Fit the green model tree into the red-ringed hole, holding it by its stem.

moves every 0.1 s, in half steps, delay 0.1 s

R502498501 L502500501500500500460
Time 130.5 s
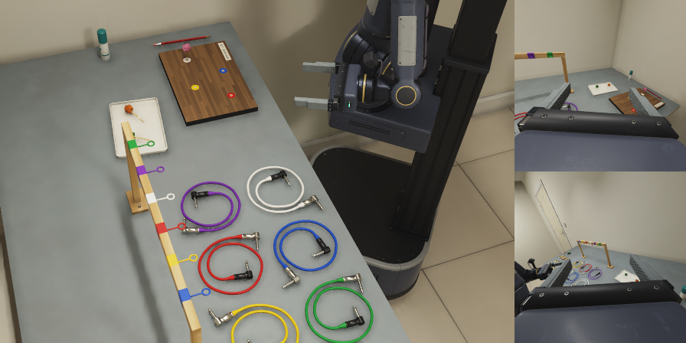C548 R497704639460507409410516540110e596678697 L531748539403511520520501598110e581673564

L499500502501504498460
L494504503502508497460
L485508503505516491460
L476514505509526489460
L471516506511532485460
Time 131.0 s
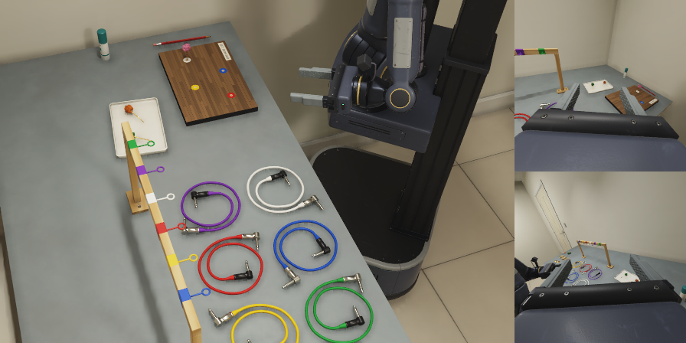C548 R497703640460507409410516540110e596678697 L528749540406515529529497596070e581673562

L465518508510534483460
L464518509508532479467
L462520510506530478500
L460522509505528475500
L457522510505528475500
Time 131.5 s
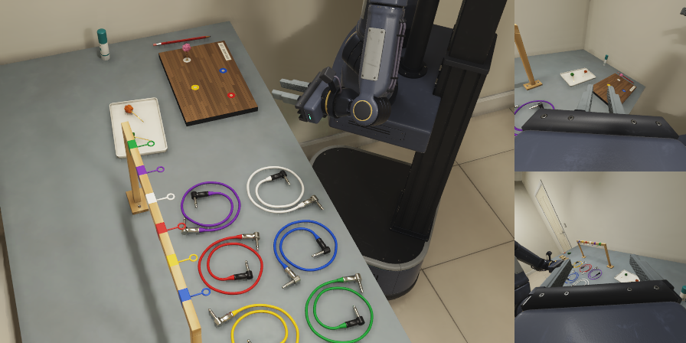C548 R497704640460507409410516541110e596678697 L518754542422527557554482582026e574675554

L456524509502526473500
L455524510498524471500
L450526510498522468500
L450526510496518467500
L448528509491516467500
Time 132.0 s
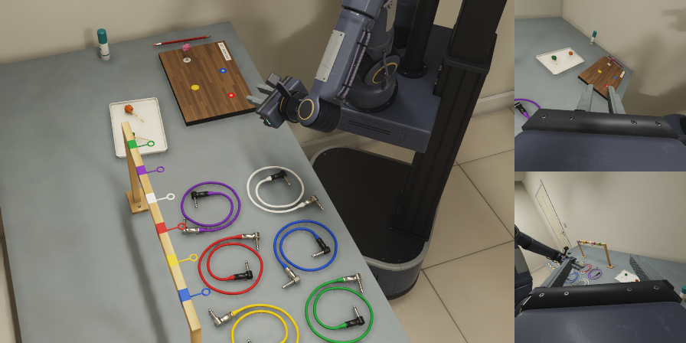C548 R497704639460507409410516541110e596678697 L505762544448545573564465568026e565677548

L447528511487514467500
L447528511484510468500
L447526511481508468500
L445526512479504469500
L445528512475502471500
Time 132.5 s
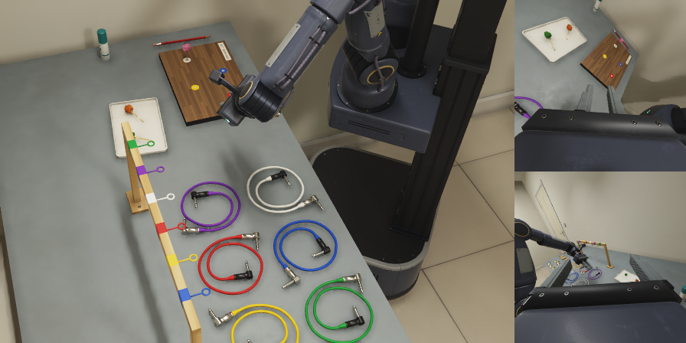C548 R497704639460507409410516541110e596678697 L490770547474567569559454567026e554681545

L446528510474500473500
L443530511471498474500
L442530512470494476500
L439530513469492477500
L436532511470488480500
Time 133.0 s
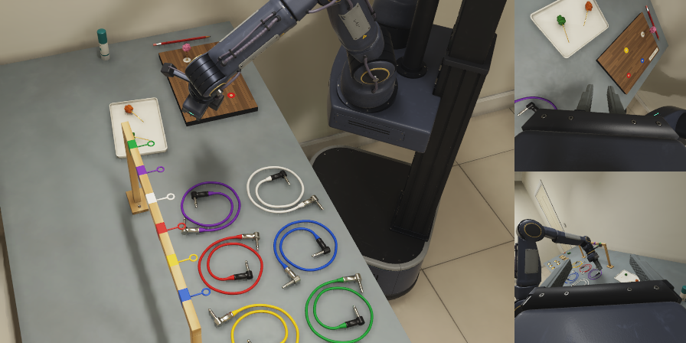C548 R497704639460507409410516541110e596678697 L474778550492587549547460579026e541685549

L430536512468486484500
L427538513469484486500
L427536513468480491500
L426538515468478495500
L424540516469478498500
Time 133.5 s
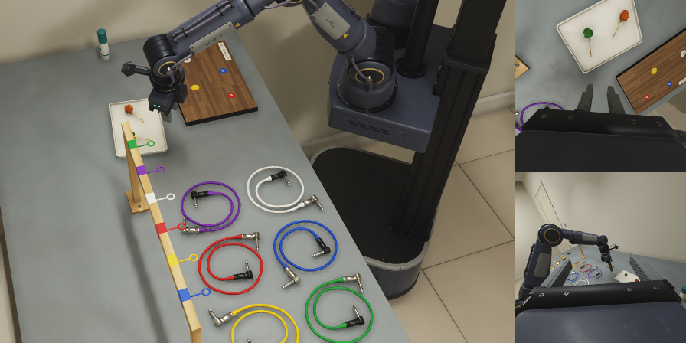C548 R497704639460507409410516541110e596678697 L454788554500598521529480594026e523694559

L426548512470478499500
L431554511474478501500
L448546509480484502500
L471528506487490502500
L490510501
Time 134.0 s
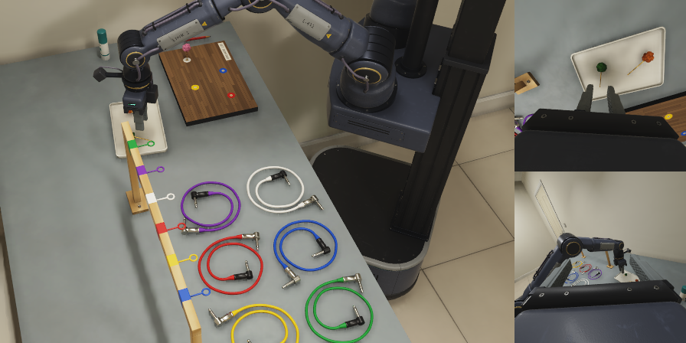C548 R497704640460507409410516541110e596678697 L436801557499600498512502599026e508708574

hold
L503500499499500502500
hold
hold
L502496501
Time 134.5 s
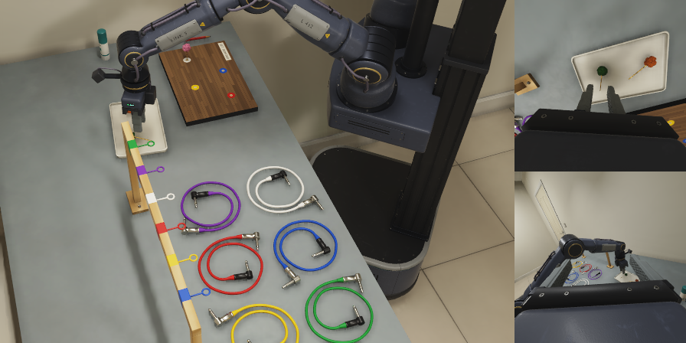C548 R497704640460507409410516540110e596678697 L435802557498600496511504599026e506710575

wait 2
L504496500
L504494500
hold
L502498501
hold
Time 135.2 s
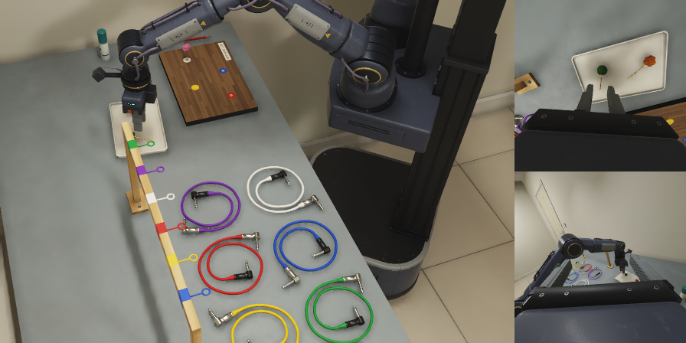C548 R497704639460507409410516540110e596678697 L436801557498600496511504599026e507710575

L502502501
L502516501502500497500
L504532500502500492500
L504548500504500489500
L503552499504500489500
L503540499
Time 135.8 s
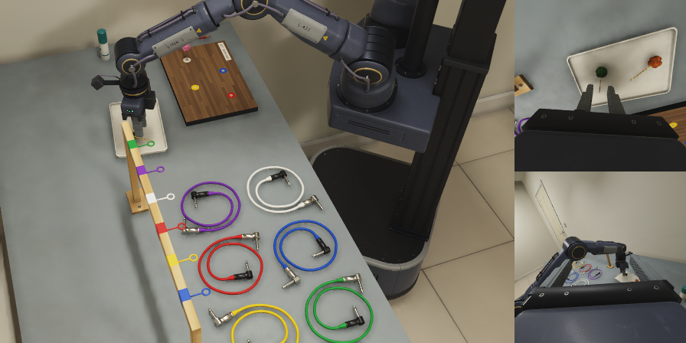C548 R497704640460507409410516541110e596678697 L436808557503600498511501599026e503715574

L503520502501500498500
L503506502
hold
hold
hold
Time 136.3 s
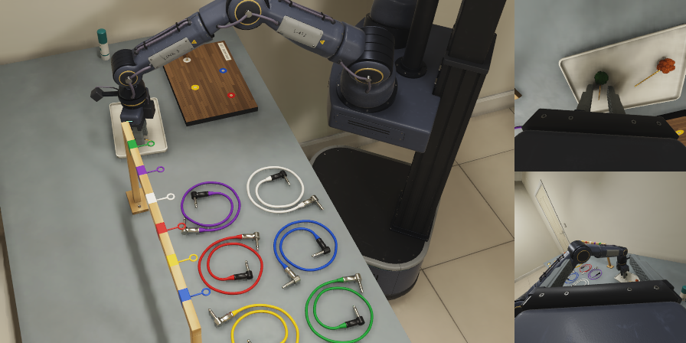C548 R497704639460507409410516540110e596678697 L436814557506600499511500599026e501720574

hold
L501498498
L500500500
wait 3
L503498499500500500474
hold
hold
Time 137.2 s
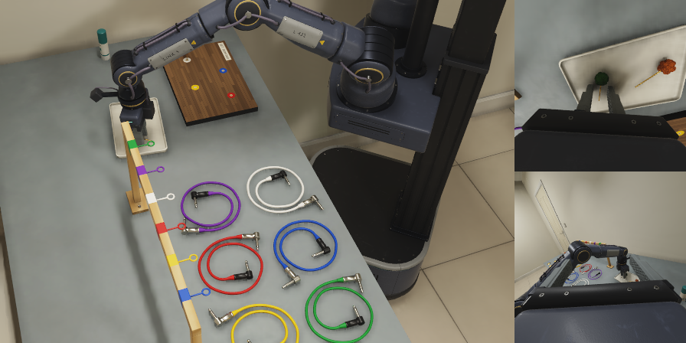C548 R497704639460507409410516540110e596678697 L436814557507600499511500599026e501721574

hold
hold
hold
L502494501
L502486501499498502500
L508472507501494505500
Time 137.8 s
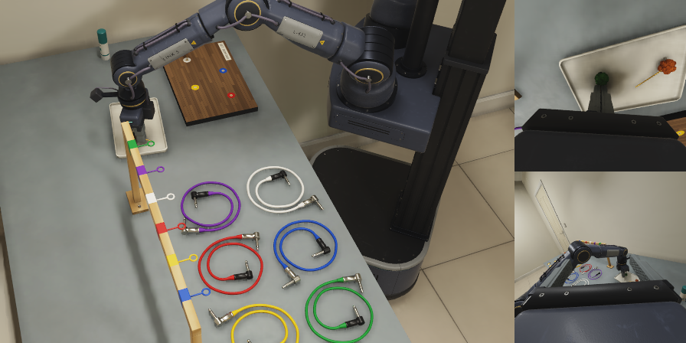C548 R497704639460507409410516540110e596678697 L436814557507600499511500599001e501721574

L520460514505488512500
L529454522505480519500
L535456527507474523500
L538468529506472525500e554430531
L543480530505470524500e550442550
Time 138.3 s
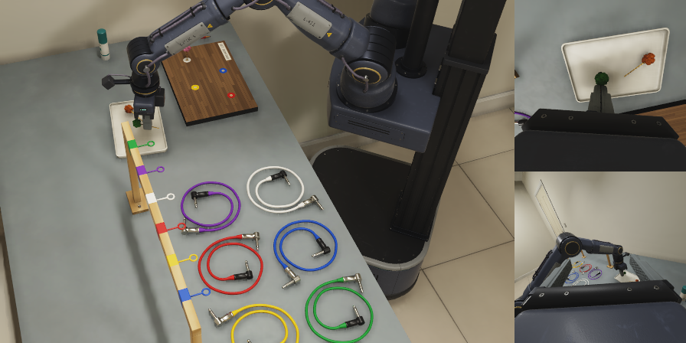C548 R497704640460507409410516540110e596678697 L441805561494600503497496600001e510705575

L542488531500470523500e548454556
L541492529499470525500e546462557
L541494529498470524500e544470563
L542492531493470524500e546476571
L544494532490472524500e549484579
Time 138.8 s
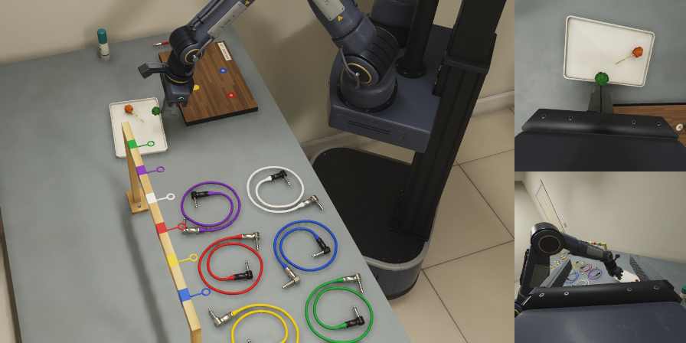C548 R497703639460507409410516540110e596678697 L452802569470595500471491595001e523692589

L545494531488476525500e549492587
L545492531485478526500e551502595
L545492533480480526500e555512600
R503500499 L548494533478482526500e560522604
L546494532475484527500e565536607
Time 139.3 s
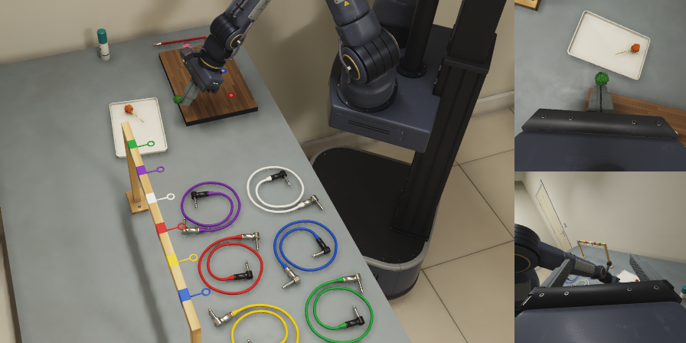C548 R497704640460507409410516540110e596678697 L463800578450584479452493587001e538690612

L548494533472484528500e572548611
L545494533475488527500e581564612
L546494532476490525500e592580612
L548492533475490527500e588570584
L550492534475488527500e568546549
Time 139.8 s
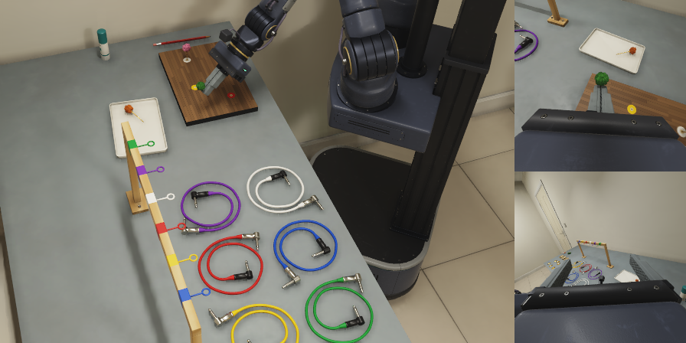C548 R497704640460507409410516540110e596678697 L477798588434559453442500581001e564708644

L551496532475486527500e552534530
L549500531478486526500e539536528
L547508530481484524500
L539516528484486519500
L525522517490490513500
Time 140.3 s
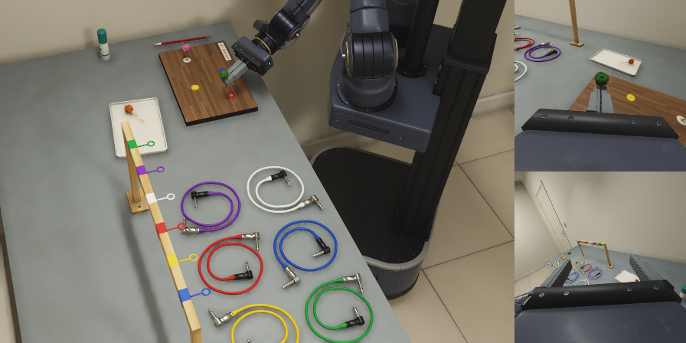C548 R497704640460507409410516540110e596677697 L489798596430533437433500574001e574716650

L512520507496494507500
L504514500
L501508498
L501504498
hold
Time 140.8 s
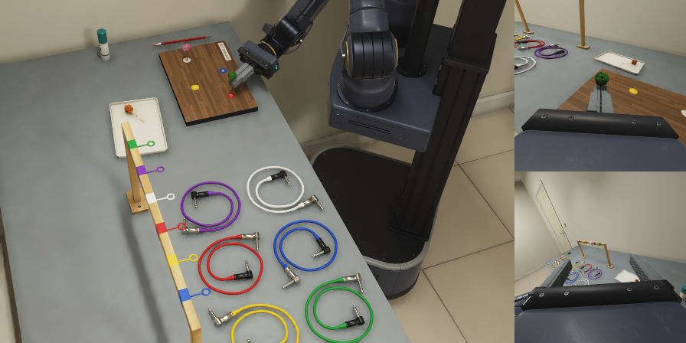C548 R497704640460507409410516540110e596677697 L492802598432526432429500571001e574722654

hold
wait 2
L502500497
L500502496
hold
hold
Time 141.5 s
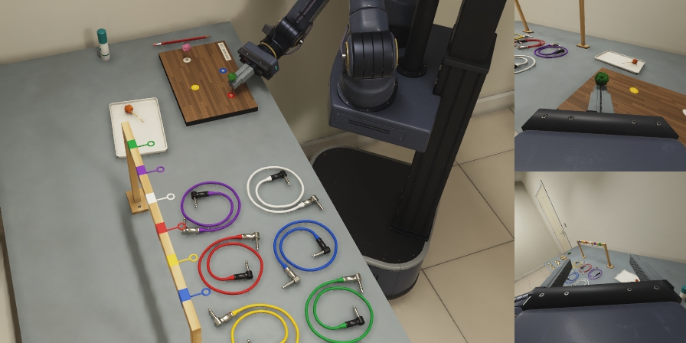C548 R497704640460507409410516540110e596677697 L492803598432526432429500571001e574723654

L501498498
hold
L501500498
L499504497
L499506497
L498506499
L500506500
L501506498
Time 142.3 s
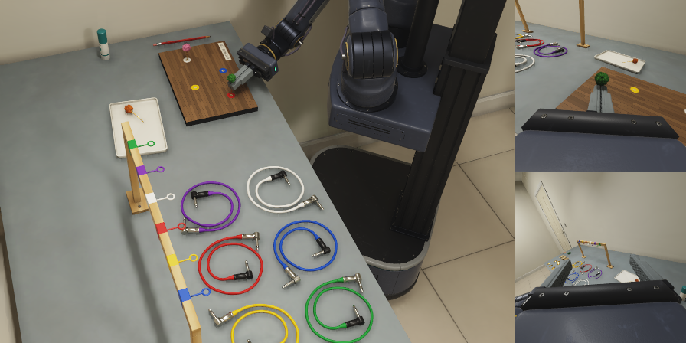C548 R497704640460507409410516540110e596677697 L492804598432526432429500571001e573724654

L501506498
L501508498
L501510498
L501510498
L501510498
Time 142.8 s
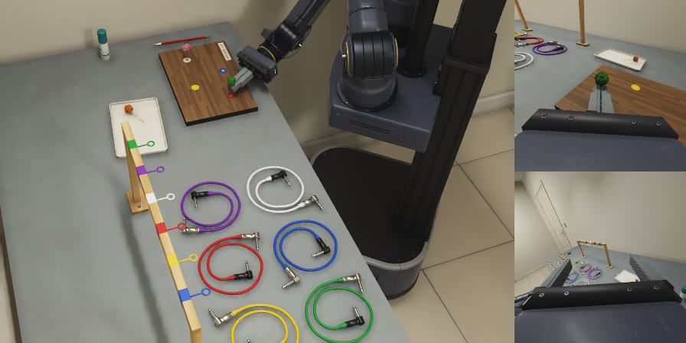C548 R497704640460507409410516540110e596677697 L492806598432526432429500571001e573726655

L501510498
L501508498
hold
L501504498501500498500
hold
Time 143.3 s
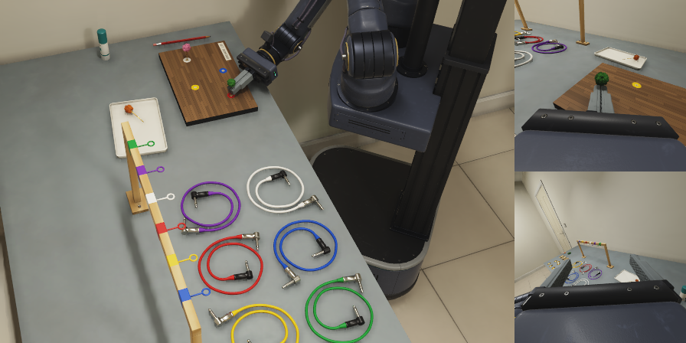C548 R498704640460507409410516540110e596677697 L492808598432525432429500571001e573728656

hold
L501500498500500500500
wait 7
L501500498500500500539
hold
hold
hold
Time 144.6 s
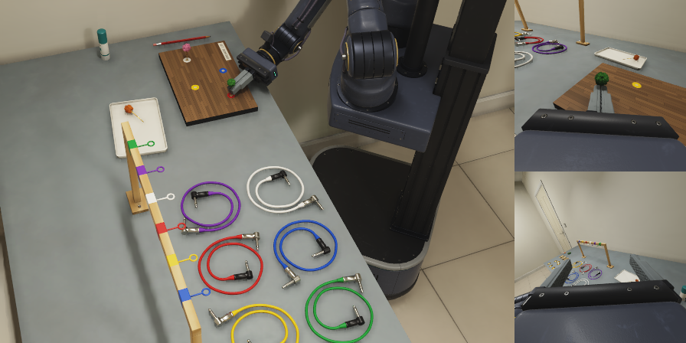C548 R497704640460507409410516540110e596677697 L492808598432525431429500571001e572728656

hold
L501498498
hold
hold
hold
L507500504
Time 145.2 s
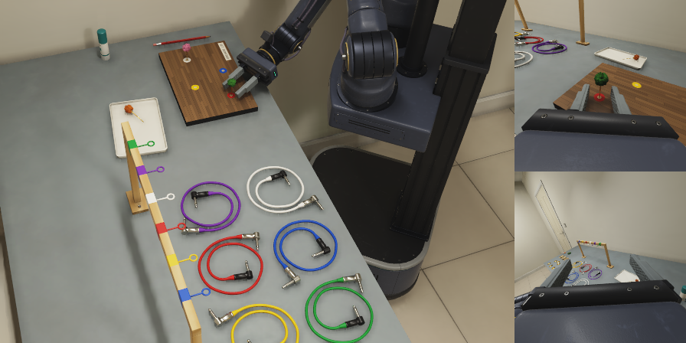C548 R497704640460507409410516540110e596677697 L492808598432525431429500571040e572728656

L513498510
L522492518
L529480526
L531458530
L529444529
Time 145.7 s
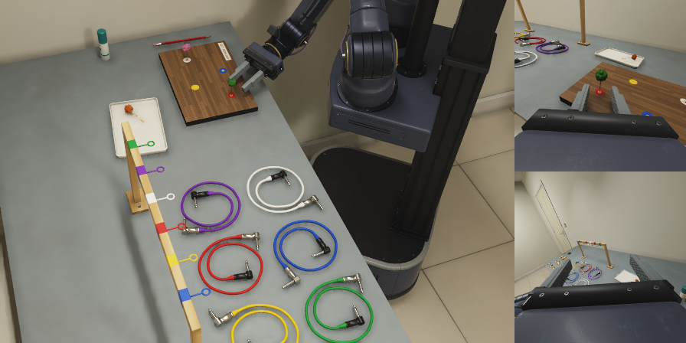C548 R497704640460507409410516540110e596677697 L497805603432525431429500571040e576725654

L523446520
L516460512
L509478505
hold
hold
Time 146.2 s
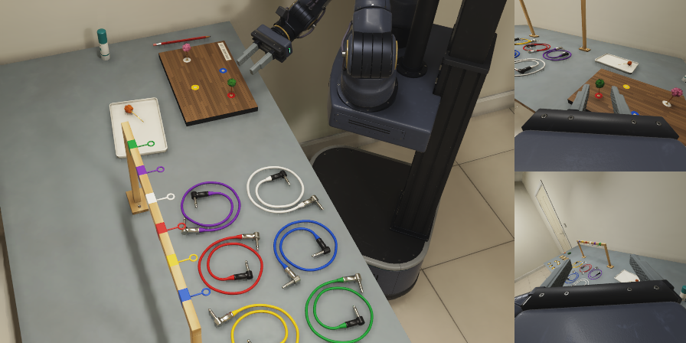C548 R497704640460507409410516540110e596677697 L501795607432526432429500571040e581712648

hold
hold
hold
hold
hold
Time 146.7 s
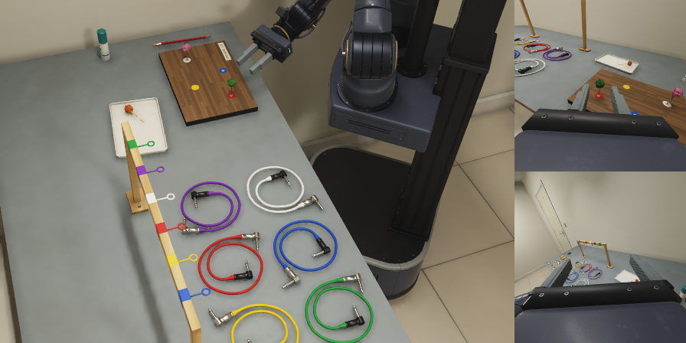C548 R497704640460507409410516540110e596677697 L501795607432525431429500571040e581712648

hold
hold
hold
hold
hold
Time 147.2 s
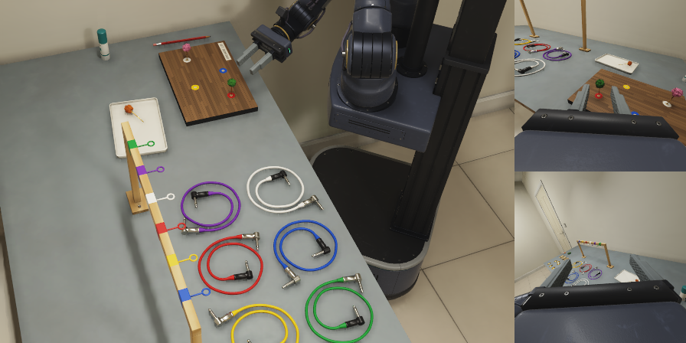C548 R497704640460507409410516540110e596677697 L501795607432525431429500571040e581712648

done
